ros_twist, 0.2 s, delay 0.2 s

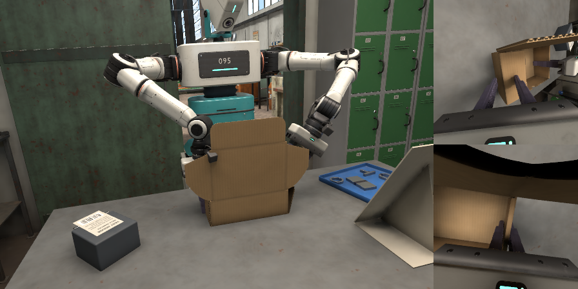R 470 -164 20, 0 0 -100, -1 -100 0, 13. L 475 86 86, -1 -58 -81, -1 -81 58, 48. Base. Camera 1277 -293 460, -94 20 -28, 23 97 -6

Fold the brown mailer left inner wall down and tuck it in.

right_twist: {linear: {x: 0.000, y: 0.000, z: 0.000}, angular: {x: 0.00, y: 0.00, z: 0.00}}
right_gripper: {position: 0.013}
left_twist: {linear: {x: -0.001, y: -0.054, z: -0.014}, angular: {x: 0.52, y: -0.01, z: -0.01}}
left_gripper: {position: 0.048}
cmd_vel: {linear: {x: 0.000, y: 0.000}, angular: {z: 0.00}}
